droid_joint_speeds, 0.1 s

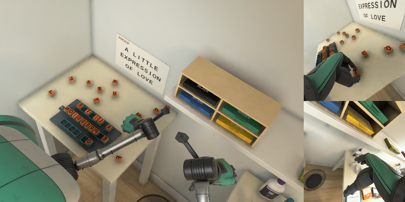R joints 82 30 -64 102 -132 95 -120, 544 -54 273, 0 0 -100, 100 0 0, 96, tips 15 -12 123, 21 106 124, 4 106 125, -13 107 122, -28 104 102. L joints 27 -1 -1 86 -40 -105 100, 515 325 23, 20 6 -98, 28 -96 0, 11, tips 15 -27 125, 15 -63 126, 7 -44 74, -10 -40 66, -21 -39 59. Torso joints 280. Base. Camera 132 -235 1060, 39 50 -77, 87 -47 13

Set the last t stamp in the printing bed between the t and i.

[0.00, 0.00, 0.00, 0.01, 0.00, 0.00, 0.00, 0.00, 0.000, 0.000, 0.000, 0.000, 0.000, 0.000, 0.000, 0.000, 0.000, 0.000, 0.000, 0.000, 0.000, 0.000, 0.000, 0.00, 0.00, 0.00, 0.01, 0.00, 0.00, 0.00, 1.00, 0.009, -0.059, -0.008, 0.009, 0.054, -0.010, 0.000, 0.000, -0.010, 0.000, 0.000, -0.010, 0.010, 0.000, -0.020, 0.000, 0.000, 0.000, 0.00]
